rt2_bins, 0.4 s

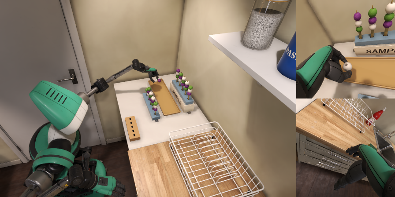R 400 -356 93, 0 0 -100, 100 0 0, 96, tips 15 -12 123, 21 106 124, 4 106 125, -13 107 122, -28 104 102. L 706 475 95, 31 -18 -93, -77 -62 -13, 12, tips 15 -28 124, 15 -67 125, 6 -43 68, -10 -41 60, -21 -41 55. Base. Camera 541 -723 988, 7 74 -67, 100 -9 0

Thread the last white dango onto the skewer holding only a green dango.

0 128 128 128 128 128 128 0 128 128 128 128 128 128 128 128 128 128 128 128 128 128 128 83 105 165 128 128 92 255 128 126 127 129 130 128 128 127 126 128 127 127 128 128 126 128 128 128
